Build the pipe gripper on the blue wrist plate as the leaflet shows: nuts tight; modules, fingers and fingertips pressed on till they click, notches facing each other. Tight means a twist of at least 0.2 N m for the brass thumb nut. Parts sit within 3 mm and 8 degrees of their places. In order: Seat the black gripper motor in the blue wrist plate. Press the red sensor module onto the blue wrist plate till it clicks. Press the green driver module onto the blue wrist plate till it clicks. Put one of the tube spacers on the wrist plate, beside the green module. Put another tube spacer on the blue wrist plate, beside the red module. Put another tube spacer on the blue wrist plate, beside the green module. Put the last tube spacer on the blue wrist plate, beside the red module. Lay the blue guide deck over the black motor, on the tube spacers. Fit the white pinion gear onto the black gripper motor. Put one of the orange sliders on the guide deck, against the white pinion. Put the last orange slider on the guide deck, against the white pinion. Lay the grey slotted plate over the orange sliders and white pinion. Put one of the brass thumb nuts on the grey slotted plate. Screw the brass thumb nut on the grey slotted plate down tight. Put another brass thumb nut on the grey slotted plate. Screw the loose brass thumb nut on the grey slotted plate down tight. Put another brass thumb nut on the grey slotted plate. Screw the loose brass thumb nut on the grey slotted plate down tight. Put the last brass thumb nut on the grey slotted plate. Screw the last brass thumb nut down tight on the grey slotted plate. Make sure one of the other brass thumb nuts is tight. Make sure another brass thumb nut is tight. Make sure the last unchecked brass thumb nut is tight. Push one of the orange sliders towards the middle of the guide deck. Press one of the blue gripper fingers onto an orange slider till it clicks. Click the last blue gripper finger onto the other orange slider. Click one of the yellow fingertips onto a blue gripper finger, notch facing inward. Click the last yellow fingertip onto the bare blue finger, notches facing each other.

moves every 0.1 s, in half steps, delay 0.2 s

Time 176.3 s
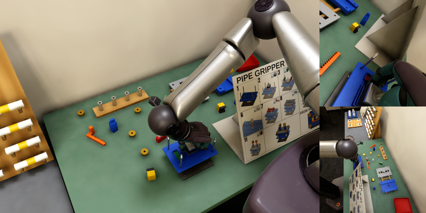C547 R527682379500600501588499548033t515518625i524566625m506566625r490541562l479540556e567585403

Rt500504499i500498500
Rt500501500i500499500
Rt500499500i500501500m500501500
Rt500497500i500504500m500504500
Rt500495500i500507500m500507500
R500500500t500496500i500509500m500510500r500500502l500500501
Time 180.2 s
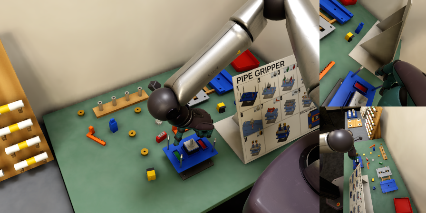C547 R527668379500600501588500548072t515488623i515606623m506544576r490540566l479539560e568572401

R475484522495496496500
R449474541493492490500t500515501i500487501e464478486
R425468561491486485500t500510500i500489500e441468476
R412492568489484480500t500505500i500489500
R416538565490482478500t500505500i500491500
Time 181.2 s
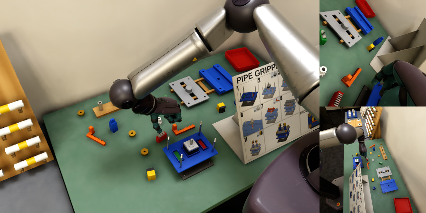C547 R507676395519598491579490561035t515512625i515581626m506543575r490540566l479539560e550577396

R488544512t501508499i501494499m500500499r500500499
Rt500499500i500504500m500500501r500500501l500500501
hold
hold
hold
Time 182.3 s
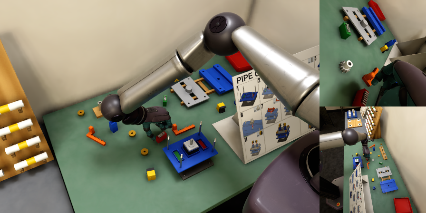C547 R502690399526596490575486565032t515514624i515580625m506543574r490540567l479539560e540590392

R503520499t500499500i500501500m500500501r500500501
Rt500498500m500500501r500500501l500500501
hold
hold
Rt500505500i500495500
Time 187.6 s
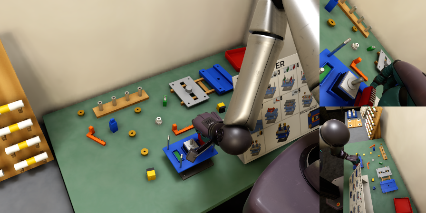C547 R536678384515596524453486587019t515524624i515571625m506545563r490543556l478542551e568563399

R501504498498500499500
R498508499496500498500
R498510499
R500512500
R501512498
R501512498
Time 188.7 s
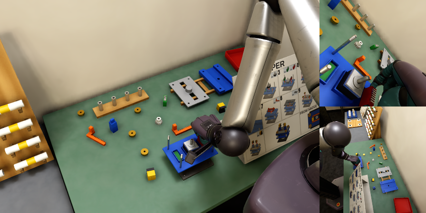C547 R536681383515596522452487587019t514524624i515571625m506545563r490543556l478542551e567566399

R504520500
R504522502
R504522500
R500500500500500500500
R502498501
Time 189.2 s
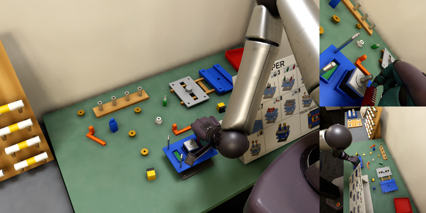C547 R536682383515596523452487587019t513524624i514571625m506545563r490543556l478542551e567568400

R502498501
hold
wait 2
R503498499497500501500
R503496499
R503494499
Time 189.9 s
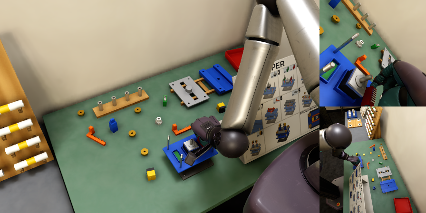C547 R536682383515596522452487587019t513524624i515571625m506545563r490543556l478542551e567568400

hold
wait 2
R503498499t504533488i505467487
R503500499t503530490i504470489
Rt500510498i500489498
Rt500499500i500501500
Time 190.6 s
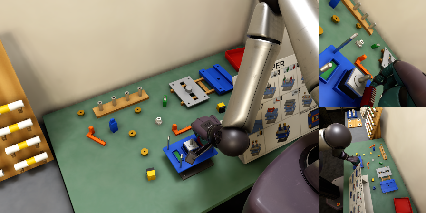C547 R536682384515597521453488587019t514524624i517571625m506545563r490543556l478542551e568567400

Rt500497500i501504500
Rt500496500i500504500
Ri500503500
R500500500t500497500i500501500m500499502r500499502l500499501
Rt501498500m500499506l500498504
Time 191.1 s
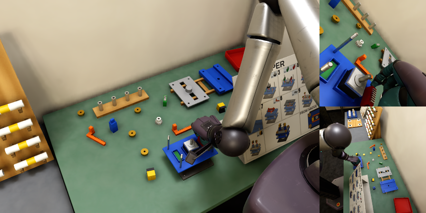C547 R536682383515597521452488587025t514520624i515575625m506545563r490543556l478542551e568567400

R501498498r500498506l501497504
R501484498m500500506r500499504l501499505
R498466504t501495500i500505500m500500506
R486442518497508503500r500500502l500500503e529434480
R470432537493518506500r500500502e540418474
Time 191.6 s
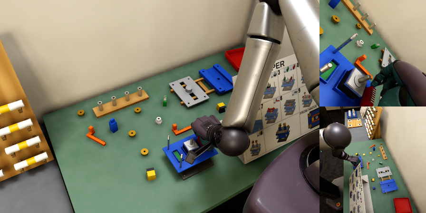C547 R536681384515597521452488587027t514518624i515576625m506543570r490541562l479539556e568566400

R445448563490526509500r500500502l500500502e538434480
R426476587489532510500r500500502e522464490
R414502604488534512500r500500502e508498501
R414516615487534514500e499522508
R422524621489534515500e500534515
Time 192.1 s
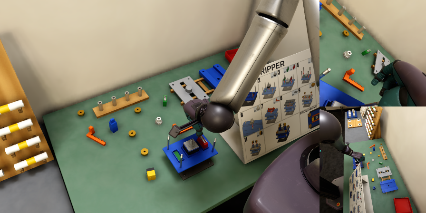C547 R527672394514598514466491593034t515513624i515580625m506543574r490541565l478539559e573554396

R435526626491534516500e501542518
R448526635491534516500e504546520
R461526640493534516500e509548519
R471526643492534518500
R480528638494534517500
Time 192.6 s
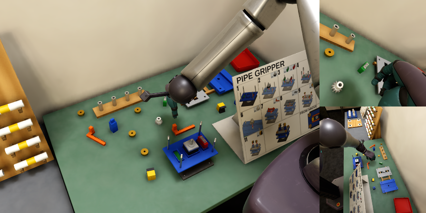C547 R512678418507600504489497599034t515513624i515580625m506543574r490541565l478539559e573560399

R486532614495528515500
R492536582498522510500
R497528547
hold
R501504507501502503500
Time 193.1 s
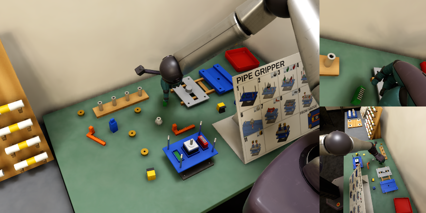C547 R508683440498600499508501600034t515513624i515580625m506543574r490541565l478539559e574571402

hold
hold
R501500498
hold
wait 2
R499498497
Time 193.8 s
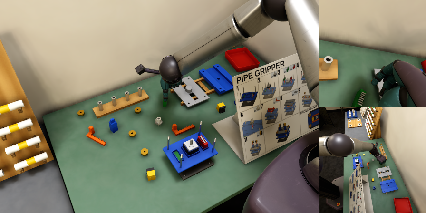C547 R508685443496600500511501599034t515513624i515580625m506543574r490541565l478539559e573573403

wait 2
R502512496
R502524496501502498500t500501500i500499500
R502536496t500507500i500493500
R499538497t500501500i500499500
R498534499t500509499i501491499m500500499r500500499l501500499e494532504
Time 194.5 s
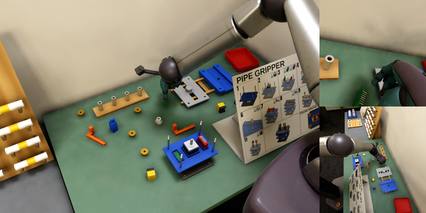C547 R508687443496600500511501599034t515513624i515580625m506543574r490541565l478539559e573574403

R499528497t500499500i500501500m500500501r500500501l501500500
Ri500502500m500500501
R503508499
hold
Rt500505500i500495500
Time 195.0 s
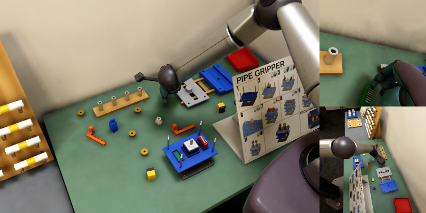C547 R507693443497600500512500599027t515517624i515576625m506543574r490541566l479539559e571580403

Ri500495500
Ri500495500
Rt500504500i500496500
Ri500496500
Rt500499500i500499500
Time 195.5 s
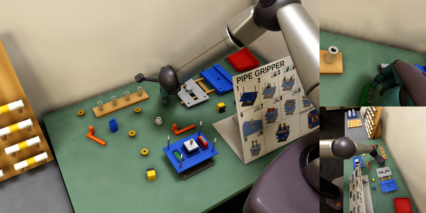C547 R508694443497600500512500599022t515521624i515572625m506543575r490541566l479539559e571580403

Rt501508498i501491498m500500498r500500498l500500499
Rt501517496i502483496m500500497r500500497l500500497
Rt502522494i503479494m500500497
Rm500500497r500500497l501500497
Rt502522494i503478493m500500497r500500497
Rm500500497r500500497l500500498
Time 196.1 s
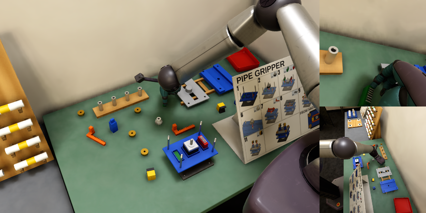C547 R508694443497600500512500599019t515523624i516570625m506543572r490540564l479539557e571580403

Rm500500497r500500497l500500498
hold
Rm500500497r500501497l500501498
R501494498
R501478492500498500500m500500497l500501498
R503458479500494500500m500501498r499501498
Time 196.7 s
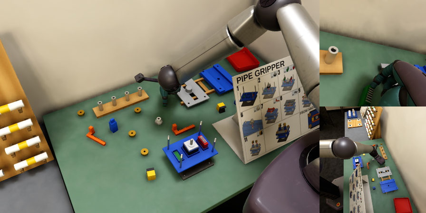C547 R508694443497600500512500599019t515523624i516570625m506544566r491541559l479540553e571580403

R508436449502486501500
R513424416500478500500
R518416392500474500500e539410482
R519416379500472500500e540410479
R520422373500470500500e535418476
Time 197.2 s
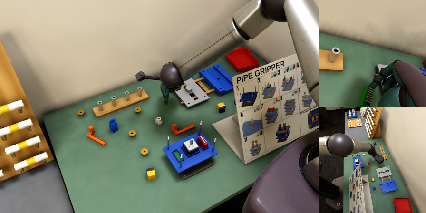C547 R508686436497600500506500600019t515523624i516570625m506544563r490542556l478541551e573572402

R520430367500468500500e529426474
R521444360498468499500e520438476
R521458356498468499500e511454481
R521478351498470499500e498478490
R521496350500470500500
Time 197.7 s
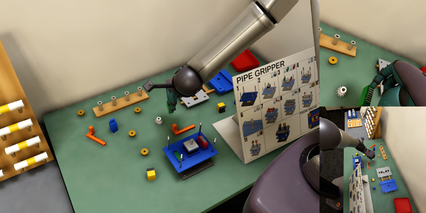C547 R512671412497600500485499599019t515523624i516570625m506544563r490542556l478541551e580556398

R521512350500470500500
R520524358499470502500
R517540389497474501500e460554517
R512550424497480501500e467564520
R507542459498488499500
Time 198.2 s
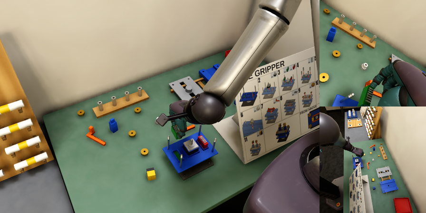C547 R515670383497600499465499594019t515523624i516570625m506544563r490542556l478541551e576555397

hold
hold
hold
R503500499t503522494i502479494m500501499r500501500l500501500
hold
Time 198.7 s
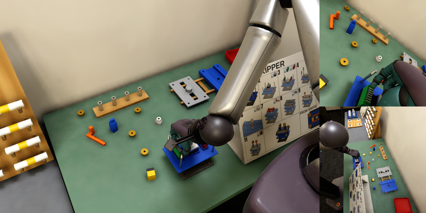C547 R517677373497600498457500590019t515523624i516570625m506544563r490542556l478541551e571563399

hold
R504504502502500501500
R503508503501502503500
R503510503
R503512503
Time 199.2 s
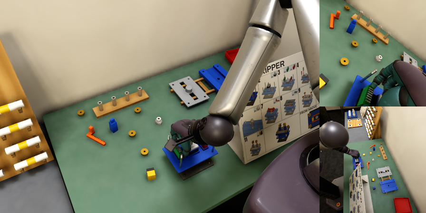C547 R517677373497600498457500590020t516523624i515570625m506545563r490543556l478542551e571563400

R502512501
R501512498
R501512498
R503512499
R503516499
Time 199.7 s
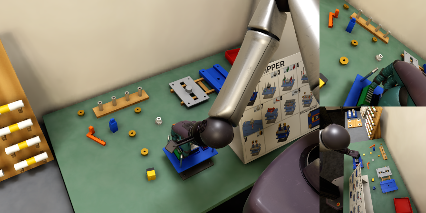C547 R517679374496600498458500591020t516523624i515570625m506545563r490543556l478542551e571566400

R503516499
R500520500
R500522500
R498522499
R501522498
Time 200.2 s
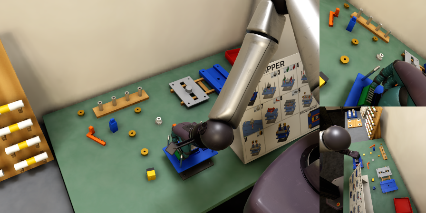C547 R517681374496600499458499591020t515523624i515570625m506545563r490543556l478542551e570568401

R500498500t502522495i503479494
hold
R500498500
hold
hold
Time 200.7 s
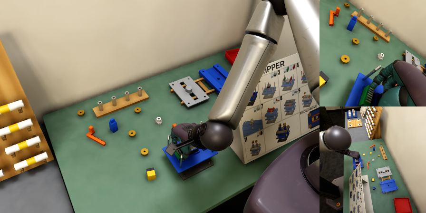C547 R517682374496600498458500591020t516522624i516569625m506545563r490543556l478542551e570568401

hold
R503498499
R503496499
hold
R501496498
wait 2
Rt502527491i503475491
R503500499t502526492i503476492
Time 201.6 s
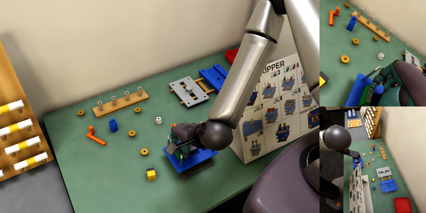C547 R517681374496600498458500591020t516522624i516569625m506545563r490543556l478542551e570567401

Rt501509498i501492498
Rt500498500i500501500
Rt500496500i500503500
Rt500496500i500504500
hold
Rt500498500m500499503r500499502l500499501
Rm500499506r500499504l500500503
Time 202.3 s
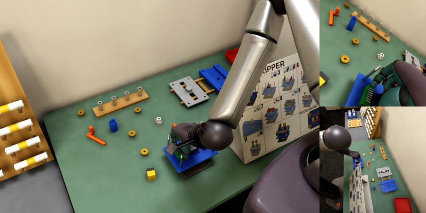C547 R517682374496600498458500591026t516519624i516574625m506545563r490543556l478542551e570568401

R501496498t499500500l500499504
R500482500i499501500m500500506r500499506
R499464506t499505500i499496500m500499507r500499506l501498506
R495450535t500505500r500499505e535440485
R490448566t500505500i500496500e554428482
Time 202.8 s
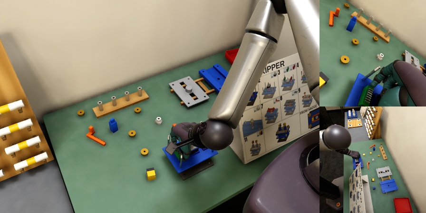C547 R517680374496600498458500591027t515518624i515575625m506544570r490541562l478540555e570567400

R482462604499498502500t500501500i500499500e562438484
R478480628t500509498i501491498m500500499r500500499l500500499e556456488
R473496644498498504500t500502500i500498500m500501500r500501500l501500500
R469502648498498504500t501510498i501490498m500500499r500500499l500500499
R462506649500498504500t500497501i500503501m500500501r500500501l500500501
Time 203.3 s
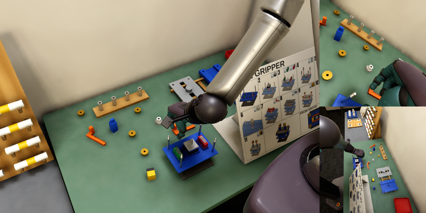C547 R514673390496600498457500590013t515526623i515567624m506543574r490540566l478539559e579556398

R454504646500498504500t501507499i501493499m500500499r500500499l500500499e492506503
R445506642500498504500t499495501i499505501m500500501r500500501l500500501e473516506
R434506637i499504501e456520505
R425506633498498504500e437526503
R418506630e422528498
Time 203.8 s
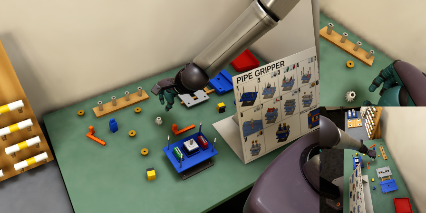C547 R505675419494600497456500590011t515528624i516565625m507543574r490540566l478539560e580555397

R413504625500498504500l501500500e412536496
R412506618e414548497
R425512598e431558502
R444520571501500503500e453562507
R470520542501500503500e475546506
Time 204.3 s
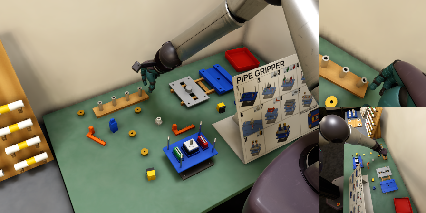C547 R489677444492600495455501589016t515525624i515569626m507543575r490540566l479539560e565560397

hold
hold
R500500500
hold
hold
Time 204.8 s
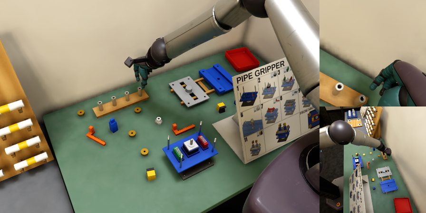C547 R483680452491599496455500589016t515525624i515569626m507543575r490540566l479539560e560568398

R499512497
R499526497i500499500
R498538495t501504499i501495499m500500499r500500499l500500499
R497542497t500502500i500498500
R498536495t500503499i500497499
R499528497t501506499i501493498m500500497r500500497l500500498
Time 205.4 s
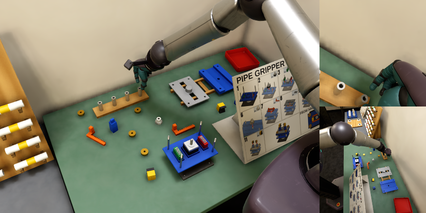C547 R483683451491599496455500589015t515525624i515567625m507543574r490540566l479539560e558571398

Rt500500501i500499500m499500500r500500501l500500501
R501508498t500503500i500497500m500500499r500500499l500500499
Rt500497501i499505501m500500502r500500502l500500501
Rt500503501i500498501r500500501
Rt500503501
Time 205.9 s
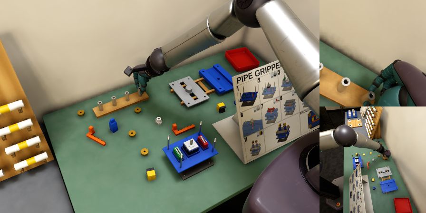C547 R482688451491599496455500589009t515529624i516563625m506543573r490540565l479539559e556575398

Rt500505500i500496500
Rt500506500i500494500
Rt499506500
Rt500503499i500497499
Rt501507497i501493497m500500498r500500498l500500499
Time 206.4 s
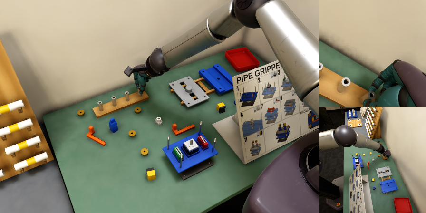C547 R482689451491599496455500589004t515533625i516561626m506543574r490540566l479539559e556575398

Rt501509496i501491496m500500497r500500497l501500497
Ri501492497m500500497r500500497
Rt501510497i502491497m500500497r500500497l501501497
Rm500500497r500500497
Rm500500497r500500497l500500498
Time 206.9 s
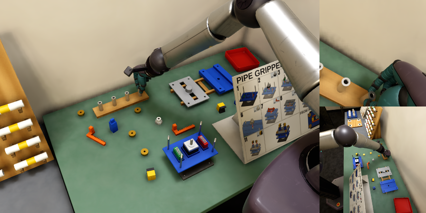C547 R482689451491599496455500589002t515534624i516559625m506543571r490540563l479539557e556575398

Rm500500497r500500497l500500498
hold
Rm500500497r500501497l500501498
hold
Rm500500497l500501498
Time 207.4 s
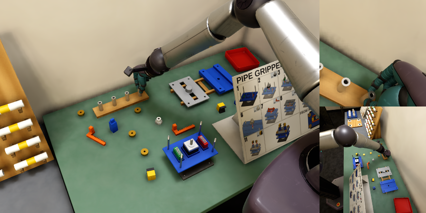C547 R482689451491599496455500589002t515534624i516559625m507544567r490540559l479540553e556575398

Rm500501498r499501499
R503498497
hold
Rm500501499r500502499
R503498499
hold
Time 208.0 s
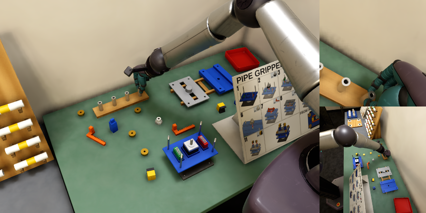C547 R482689451491599496455500589003t515534624i516559625m507545563r490541557l478541551e556575398

hold
R503486499
R502470495
R508450482499502502500
R515436461499504502500
R527430431500508500500
R539428403500510500500t502510498l500501500e534406478
